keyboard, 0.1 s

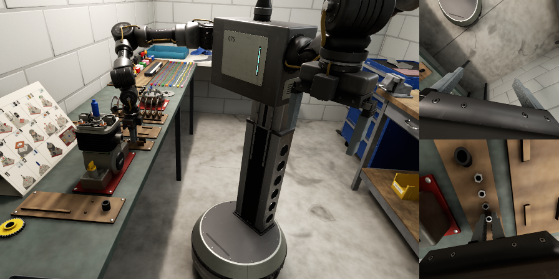R -320 594 1046, 0 100 0, 7 0 100, 12. L 214 215 425, 0 100 0, 65 0 -76, 110. Base. Camera 1442, 2 49 87, 100 -5 0

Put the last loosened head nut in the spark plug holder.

R> f1 x12
